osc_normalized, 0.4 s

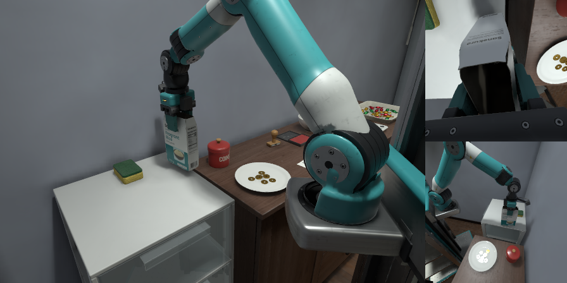R 606 -425 1043, 0 0 -100, -60 -80 0, 48. Camera 402 343 1343, 12 -90 -42, -99 -12 -2

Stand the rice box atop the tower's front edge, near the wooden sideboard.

[-0.116, 0.210, 0.030, -0.002, -0.003, 0.459, 0.07]
